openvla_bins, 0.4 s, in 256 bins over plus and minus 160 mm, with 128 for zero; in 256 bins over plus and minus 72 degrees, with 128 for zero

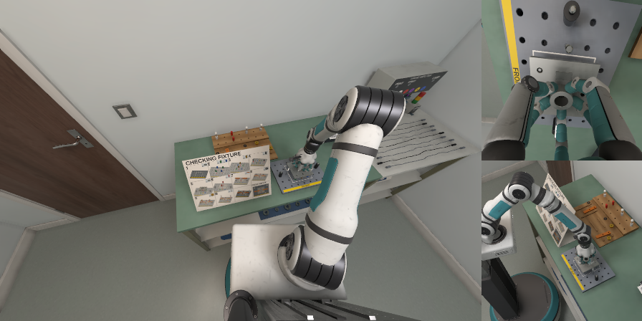R 353 35 947, 1 59 81, 54 -68 49, 31, tips 0 -23 145, 22 -7 145, 14 19 145, -15 19 145, -23 -8 146. Base. Camera 861, 0 -59 -81

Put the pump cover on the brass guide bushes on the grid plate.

128 128 128 128 128 128 56 128 113 135 148 122 139 141 146 140 116 145 139 106 121 141 128 128 128
